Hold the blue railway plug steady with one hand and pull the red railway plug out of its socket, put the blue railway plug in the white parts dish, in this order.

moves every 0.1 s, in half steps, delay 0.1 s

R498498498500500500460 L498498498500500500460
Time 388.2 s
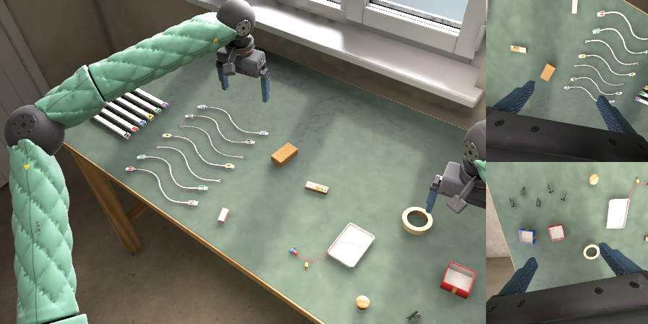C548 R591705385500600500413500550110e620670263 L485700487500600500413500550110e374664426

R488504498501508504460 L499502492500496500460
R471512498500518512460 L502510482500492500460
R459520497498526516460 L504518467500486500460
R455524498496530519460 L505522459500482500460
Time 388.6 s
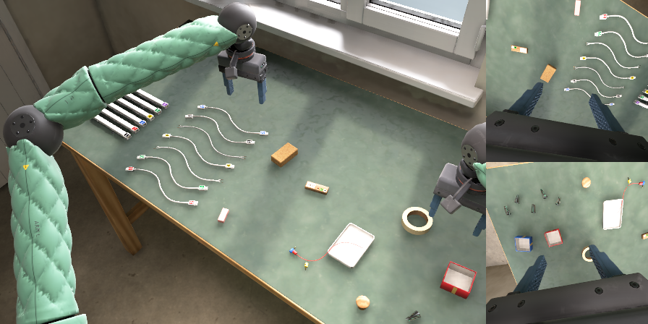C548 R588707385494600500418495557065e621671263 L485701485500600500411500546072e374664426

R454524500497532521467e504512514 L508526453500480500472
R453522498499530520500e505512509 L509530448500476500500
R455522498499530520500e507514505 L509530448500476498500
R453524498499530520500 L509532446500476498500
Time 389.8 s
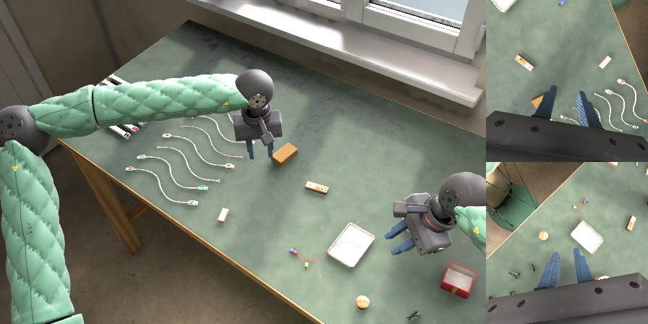C548 R559725384454588513481476595024e625680258 L493723452500600500400500494036e369661423

R456524500499532520500 L509532448500476500500
R455524498498532518500e505514495 L509532448498476500500
R456524500498530518500e504510498 L509532448498476500500
R454526500499530520500e504512498 L507534447500476498500
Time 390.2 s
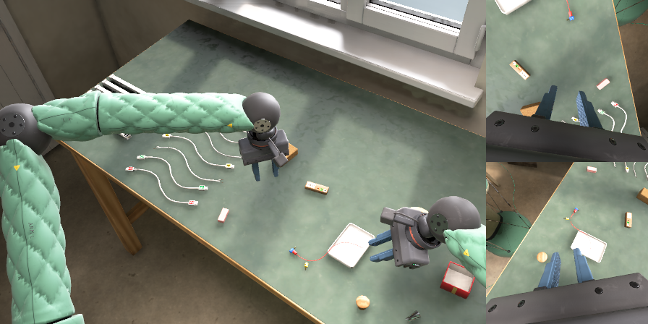C548 R550731384446581523508477597024e627683255 L495731441499600500403499476036e370659423

R456526500499530520500 L507536449500476498500
R456526500499530520500 L508536451500476500500
R456528502499530520500 L510538450500476500500e531492502
R458528501498530518500 L508538453500476500500
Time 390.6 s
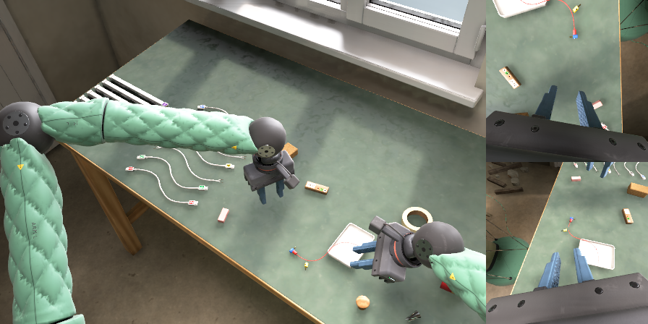C548 R540737385441573535533482593024e627685252 L498739430500600500409500458036e373658422

R458530503498532518500 L506540455500476500500
R458530503499532520500 L505542457500476498500
R460532505499532520500e492482519 L505546463500476498500e533502506
R465534507498530518500e491476525 L504548471498476500500e535502506
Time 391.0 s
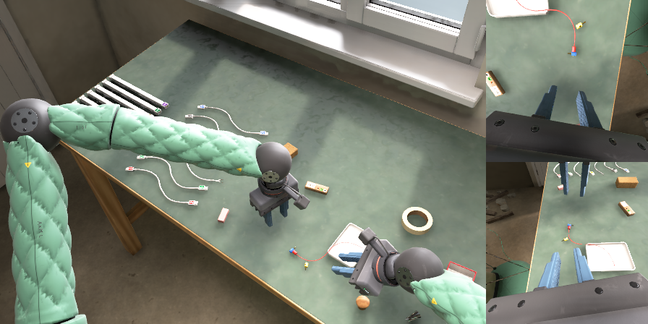C548 R532744386441564548556490582024e627685252 L500749420500600500418500442036e378656422

R469536510498528518500e494486531 L502544482498482500500
R475540511498526516500e491482537 L499538492500486500500
R483528510500518512500e490480534 L498524498
Re497494521 L498508498500498498500
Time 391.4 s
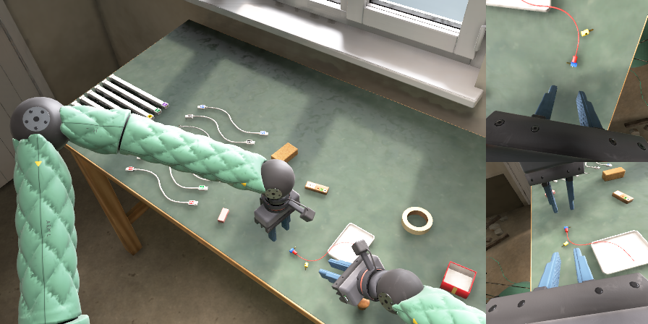C548 R526753388443558559572499570024e625678257 L500759417499600500426499432036e383655422

R496500499500502500500e503508510
Re505512507
hold
hold
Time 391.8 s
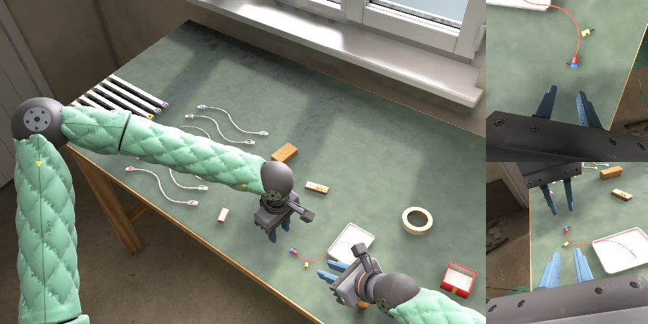C548 R526754388444557560573500568024e623676258 L501759417500600500427500432036e383656423

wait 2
R494494499 L496496499
hold
L496496499
R496498499
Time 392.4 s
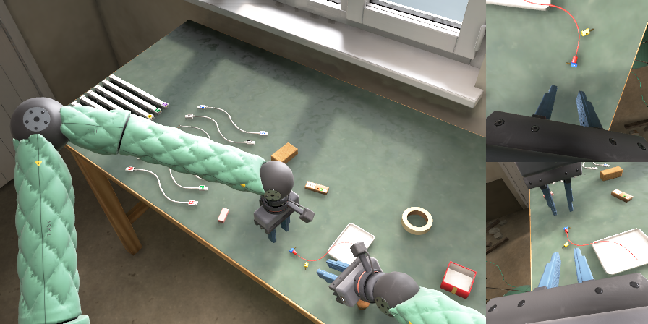C548 R526753388444557560573500568024e623676259 L500759417500600500427500432036e383656423

hold
L500498498
L510500487
L525504473500502500500
L532516468502504502500
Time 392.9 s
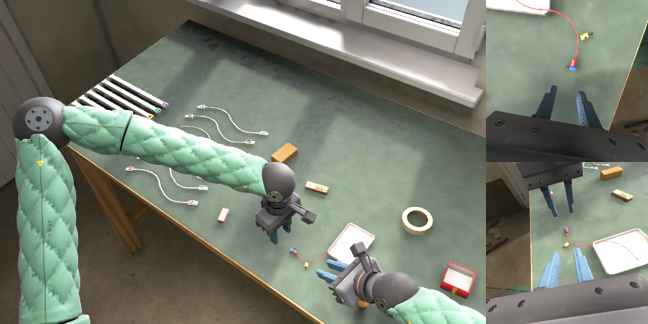C548 R525753388444557560573500568024e623675259 L502759415500600500426500432036e384656423

L530526470
L518526480e541510509
L503524492e525512509
L496512499
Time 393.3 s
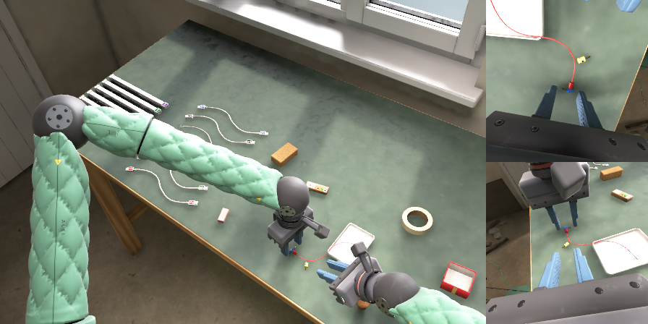C548 R526753388444557560573500568024e623675259 L508765410499600501425500433036e394656423

hold
hold
L498500500500500500464
hold
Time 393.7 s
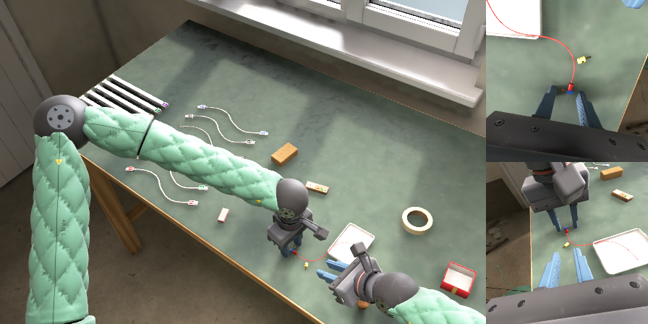C548 R525753388444557560573500568024e623675259 L507766410500600500425500433036e394656423

hold
L498498500
L498500500500500500503
hold
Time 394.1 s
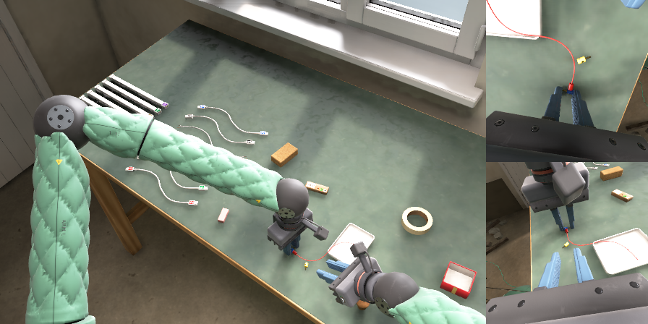C548 R525753388444557560573500568024e623675259 L508766410499600500425500433019e394656424

hold
hold
L498498500500500500478
hold
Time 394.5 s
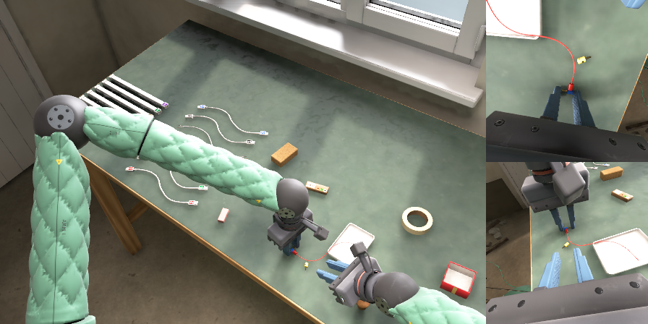C548 R525753388444557560573500568024e623675259 L507766410499600500425500433022e394656424

hold
hold
hold
R489500507e501508524 L498496498493500493500
R475506523e494496551 L498492498482500482500
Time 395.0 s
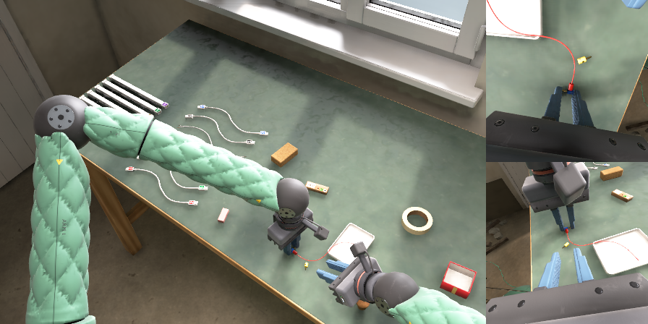C548 R525753388444557560573500568024e623675259 L508766410500600500425500434019e394656424

R461510539500502500500e482480577 L496490501473500475500
R452512549500504500500e468466593 L498490500470500474500
R450514549e462468598 L500490498470500474500
R453514544500502500500 L501490496470500474500
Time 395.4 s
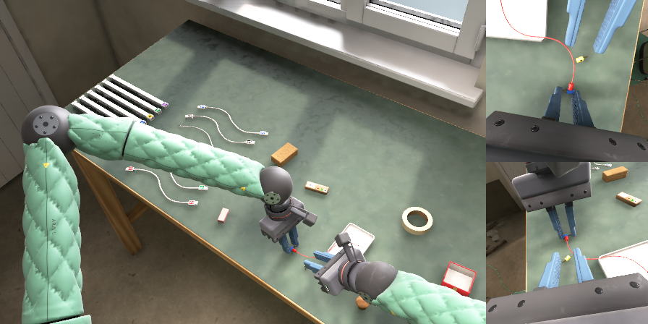C548 R517756398445557561574500567024e618668273 L508764410517597480425500434019e381667429

R462514535 L501490496477500479500
R475516523500502500500 L502494498
R487508512502502500500
R494502503
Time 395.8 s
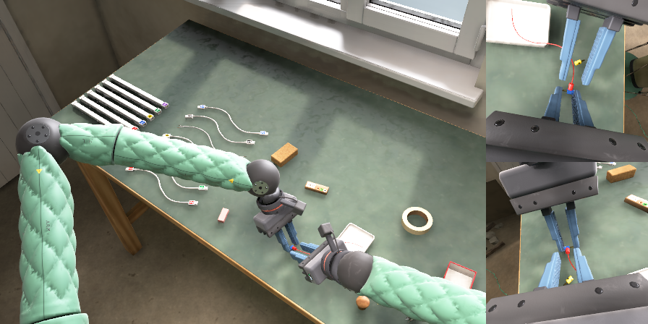C548 R511760405446558561575500566024e618674286 L508763410528591468425500434019e371679433

hold
R496498499
hold
hold
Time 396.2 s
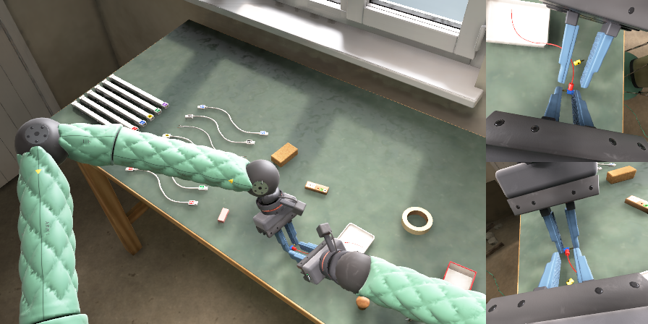C548 R510760405446557562575500566024e619678287 L508763410528591468425500434019e371679433

L498498498
hold
R499498494 L499498496
L501498496
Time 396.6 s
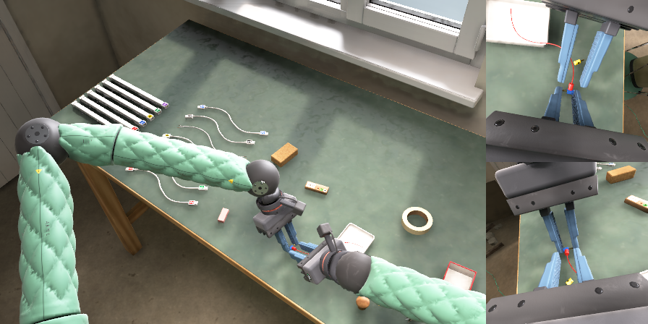C548 R510760405446557562575500566024e619679287 L508763410528591468425500434019e370679433

hold
R498500498
hold
hold
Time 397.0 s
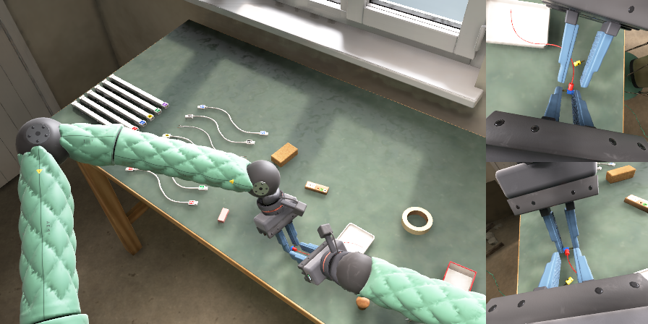C548 R511760405446557562575500566024e619679286 L508763409528591468425500434019e371679433

R494502501
R491506505500498500500
R491506505
R493504505
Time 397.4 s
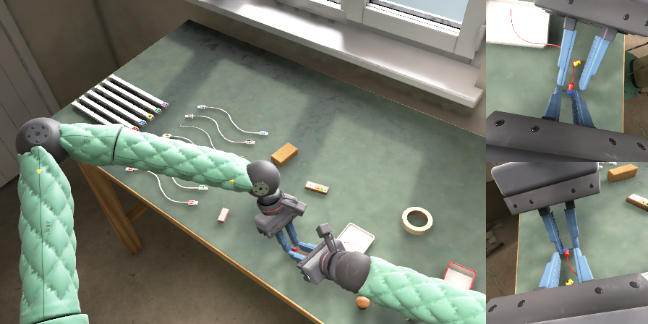C548 R510761406445557561575500567024e619679288 L508763409528591468425500434019e371679433

R494502501
hold
hold
R498498498500500500476
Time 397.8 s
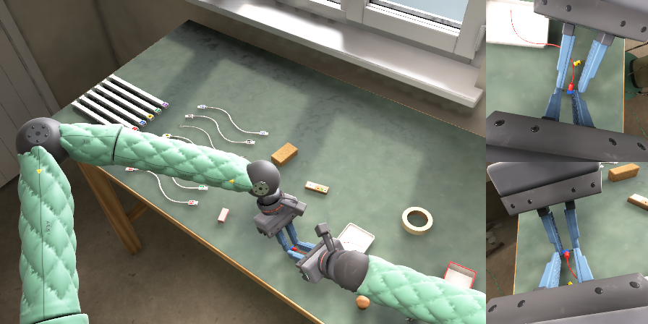C548 R509761407445557561575500567024e619680289 L508763409528591468425500434019e371679433

hold
hold
R498500496
hold
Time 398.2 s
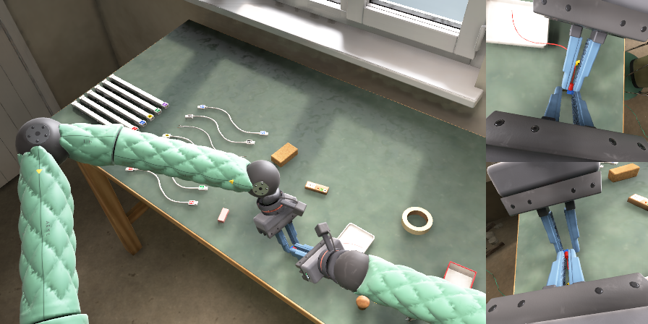C548 R509761407445557561574500567007e619680289 L508763409528591468425500434019e371679433

R499498496e493490509
R501496494e498494502
R505494489e501500496 L498496498
R508492485e505502489
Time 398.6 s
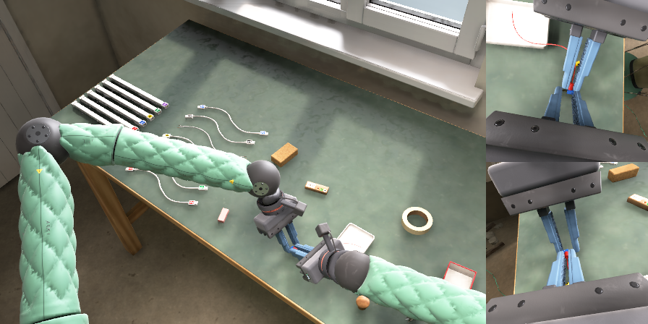C548 R510761406445557561574500567007e619680288 L508763409528590468425500434019e371679433

R512490482e504500485
R512490482e506504485
R504492487e503504494
R499496494e499502504
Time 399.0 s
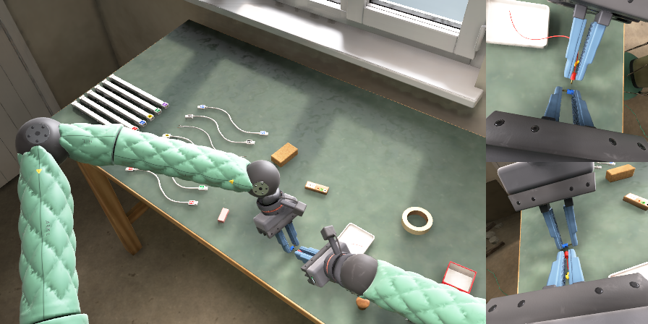C548 R513759403445557561575500567007e622682283 L508763409528591468425500434019e371679433

Re495500511
hold
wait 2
R496498499
hold
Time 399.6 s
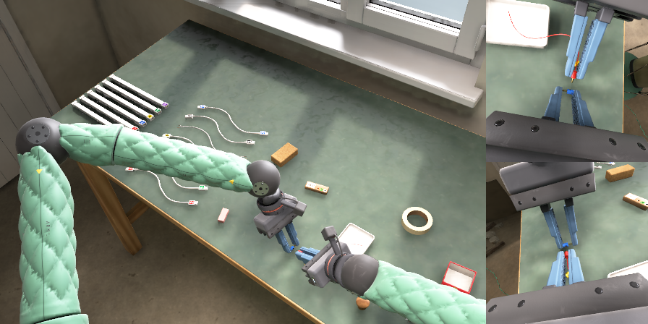C548 R513759403445557561574500567007e622682283 L508763409528591468425500434019e371679433

hold
R496506501493500495500e497504521
R494512501487498490500e494508531
R492514501486498488500e488500536
R494514501486500488500e484490534
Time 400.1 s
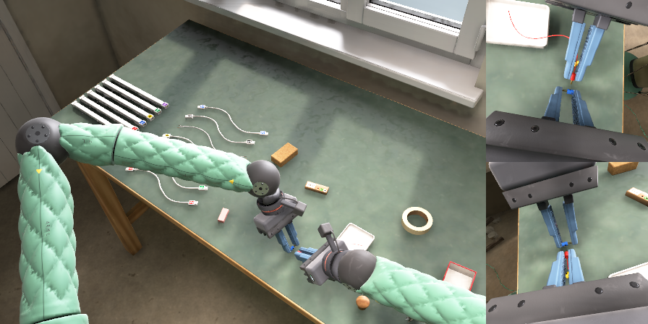C548 R512761404448563557574501567007e621682285 L508763409528591468425500434019e371679433

R494510501489500489500e486488530
R496506499493500493514e487494526
R498502498
hold
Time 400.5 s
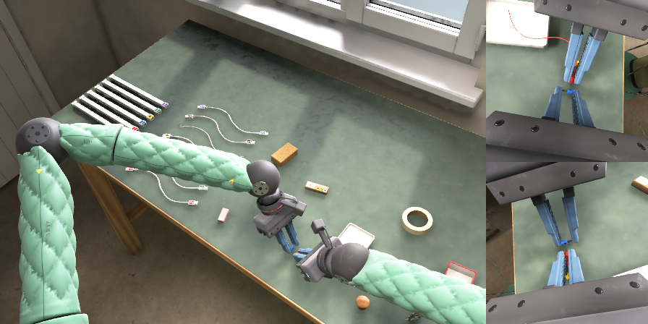C548 R511764404452570552574501567008e618679289 L508763409528591468425500434019e371679433

hold
R500494498
R499480492
R498464482 L502494498
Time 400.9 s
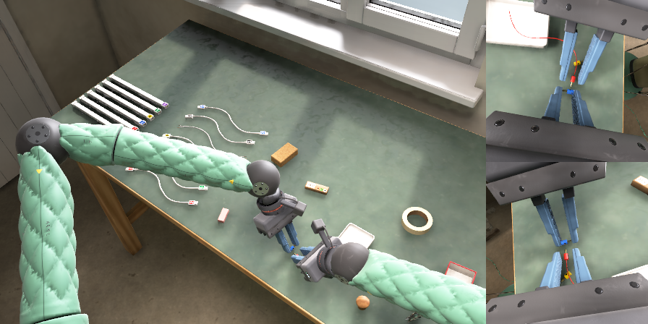C548 R512763404452570552574501567021e618678290 L508763409528591468425500434019e371679433

R489452463 L512478496504500503500
R479448446e500478468 L526460497509500507500e547466492
R469452435 L552456497516500514500e587446487
R463462434 L576464498521500520500e627436482
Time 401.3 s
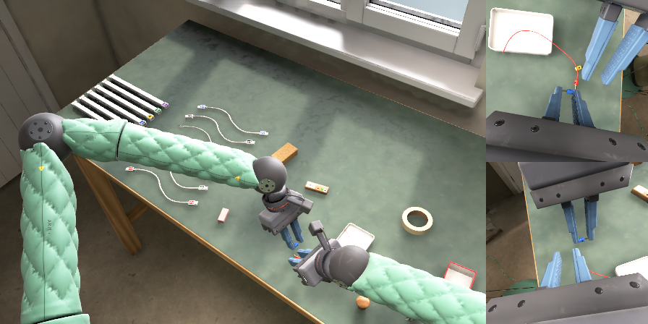C548 R509753395452570553574500567021e619674282 L512758409525593472425500434019e375675432

R469472444498500500500 L593482498525500523500e654438474
R476478457 L601494499527500523500e665446465
R485486474 L601502499527500523500e666460458
L593504498527500521500e658474455
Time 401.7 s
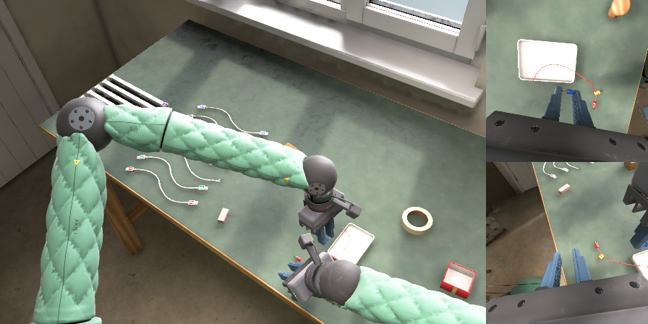C548 R503748385452571552574501567021e617669276 L532755409508599489425499434019e404660426

L566522498518500512500e615498473
L538542499
L510540503502500500500
R492498501 L500528500
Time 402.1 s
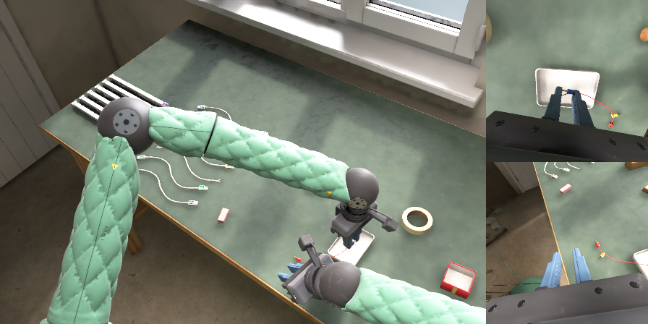C548 R503748384452571552574501567021e617668276 L545762409500600499425500434019e427657420

R496498499 L498512498
hold
hold
hold
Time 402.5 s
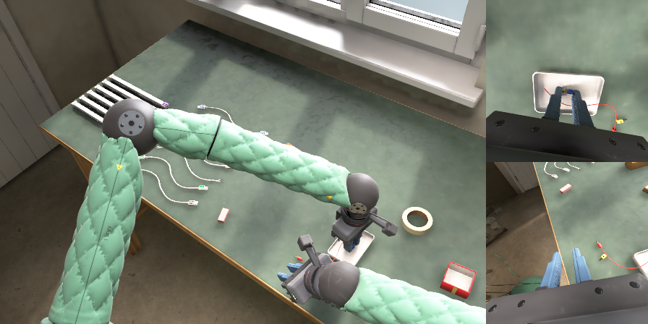C548 R503748384452571552574501567021e617668276 L546764409500600500425500434019e429659420

hold
L498498500
R494498501 L498498500
R494496501 L496496502
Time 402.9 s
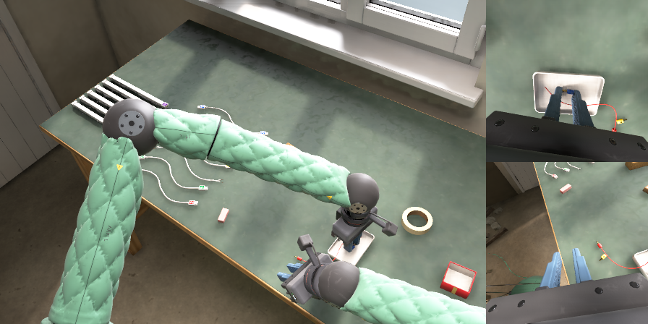C548 R503748384452571552574501567021e617668276 L546765409500600500425500434019e429659420

L496496502
R496498501
hold
hold
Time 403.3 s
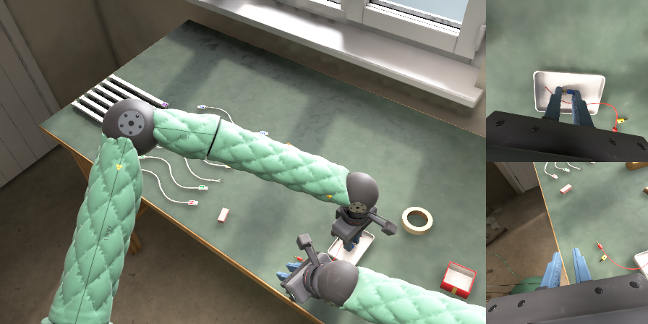C548 R502748384452571552574501567021e617668276 L545765410500600500425500434019e429659420

L498496500500500500511
hold
hold
L496498499
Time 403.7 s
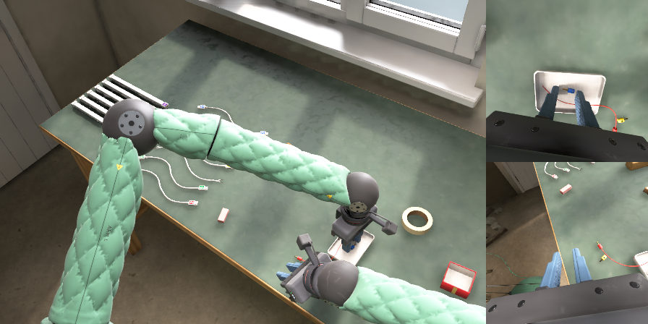C548 R502748385452571552574501567021e617668277 L545764410500600500425500434030e429659420

L496488499
L498466498
L498442498e497490494
L498426498e493482489
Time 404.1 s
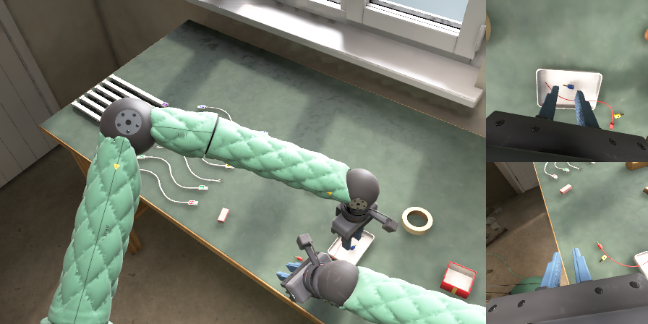C548 R502748385452571552574501567021e617668277 L545760410500600500425500434030e428658420

L498420500e493480489
L498428500e495486493
L498448498e499494496
L498476498e506504501
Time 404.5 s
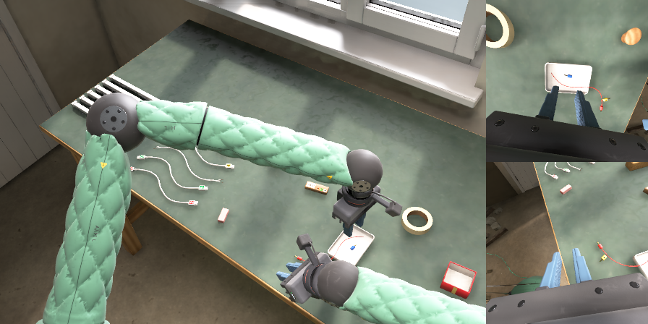C548 R502748384452571552574501567021e617668276 L545745409500600500425500434030e424652417

L498492500e509510505
Le511512505
hold
R511492491 L489500495500496500500
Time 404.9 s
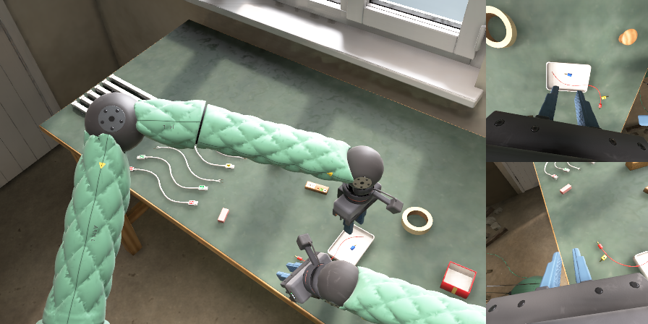C548 R502748385452571552574501567021e617668277 L545743410500600500425500434030e424651416

R539484473 L470506490500484500500
R563476460e539550410 L454512484500474500500
R576472452e539560394 L445514481500468500500
R571472455e532560401 L441516481500466498500
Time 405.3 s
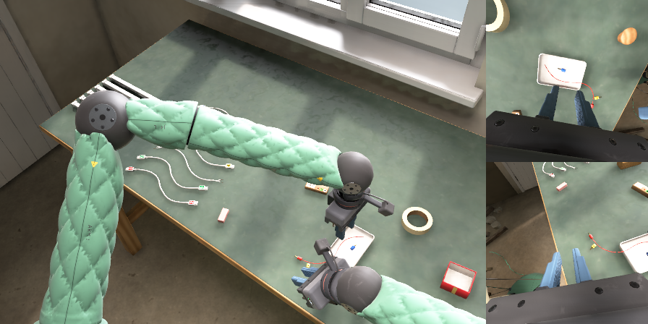C548 R513744378452570552574501567021e622674264 L539746407500600500435500424030e420649416

R556478467 L437518482500466500500
R534488482 L439518484500466500500e475482491
R513494492 L441524483500464500500
L447530483500468500500
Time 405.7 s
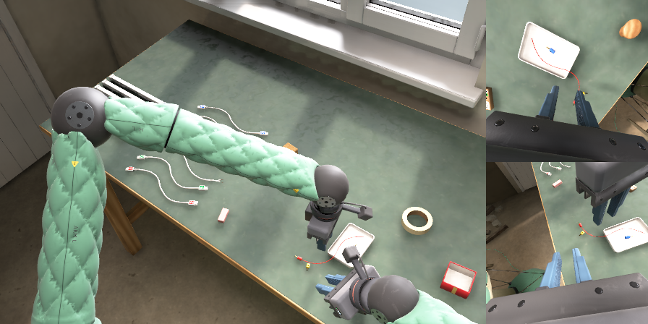C548 R524741372452570552574501567021e627683246 L526750404500600500457500410030e411644413

L458542485500476500500
L473548491500484500500
L487542496500492500500
R498498500 L496528499e521514507
